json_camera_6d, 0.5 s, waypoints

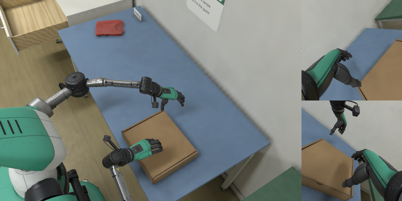R -12 225 1111, 32 39 87, 79 -62 -1, 90, tips 15 -6 125, 21 99 126, 4 99 126, -13 99 122, -28 100 105. L 110 30 1263, 15 58 80, -97 26 0, 90, tips 15 6 124, 21 -99 126, 4 -99 125, -13 -100 122, -28 -99 105. Base. Camera 1194, 1 -60 -80
{"right": {"position": [-0.012, 0.225, 1.111], "rotation": [-0.532, -0.683, 0.500, 0.785, -0.619, -0.010], "gripper": 0.090, "thumb": [0.015, -0.006, 0.125], "index": [0.021, 0.099, 0.126], "middle": [0.004, 0.099, 0.126], "ring": [-0.013, 0.099, 0.122], "little": [-0.028, 0.100, 0.105]}, "left": {"position": [0.110, 0.030, 1.263], "rotation": [0.206, 0.775, -0.597, -0.967, 0.255, -0.003], "gripper": 0.090, "thumb": [0.015, 0.006, 0.124], "index": [0.021, -0.099, 0.126], "middle": [0.004, -0.099, 0.125], "ring": [-0.013, -0.100, 0.122], "little": [-0.028, -0.099, 0.105]}, "base": [0.000, 0.000, 0.000]}

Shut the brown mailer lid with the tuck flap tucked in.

{"right": {"position": [0.047, 0.251, 1.055], "rotation": [-0.550, -0.672, 0.495, 0.773, -0.634, -0.001], "gripper": 0.090, "thumb": [0.015, -0.006, 0.125], "index": [0.021, 0.099, 0.126], "middle": [0.004, 0.100, 0.126], "ring": [-0.013, 0.100, 0.122], "little": [-0.028, 0.100, 0.105]}, "left": {"position": [0.024, -0.027, 1.267], "rotation": [0.264, 0.767, -0.585, -0.937, 0.349, 0.035], "gripper": 0.090, "thumb": [0.015, 0.006, 0.124], "index": [0.021, -0.099, 0.126], "middle": [0.004, -0.099, 0.125], "ring": [-0.013, -0.100, 0.122], "little": [-0.028, -0.100, 0.105]}, "base": [0.000, 0.000, 0.000]}
